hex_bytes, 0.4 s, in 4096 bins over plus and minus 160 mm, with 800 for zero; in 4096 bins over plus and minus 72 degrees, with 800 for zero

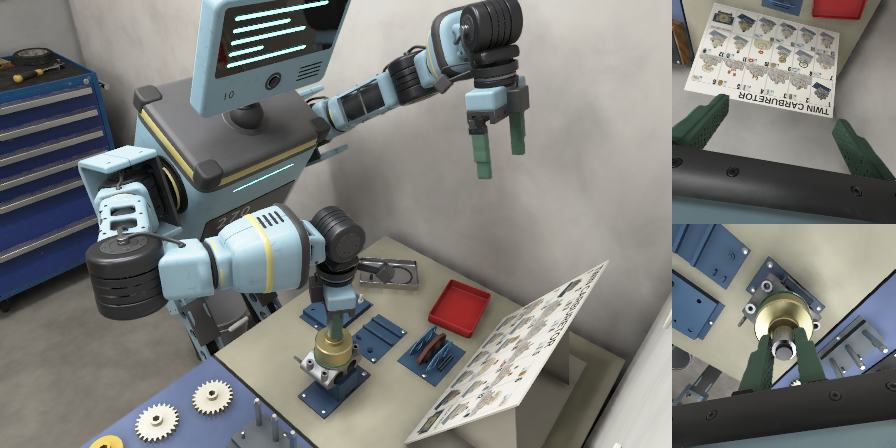R 18 665 631, 1 100 0, 18 -1 -98, 23. L 283 361 719, 24 95 -22, 67 0 74, 110. Base. Camera 833, 2 57 82, 100 -3 0

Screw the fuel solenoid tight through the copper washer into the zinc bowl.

8077F88037FE7FFD55FFF800800800800800800000800800800
